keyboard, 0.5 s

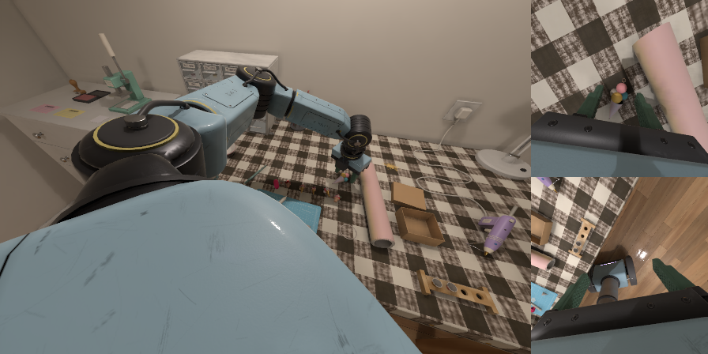R 467 266 -52, 0 100 0, 48 0 -88, 110. L 295 470 454, 21 96 16, 58 0 -82, 56. Camera 498, 0 73 68, 100 0 0

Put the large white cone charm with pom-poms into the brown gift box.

L> f12
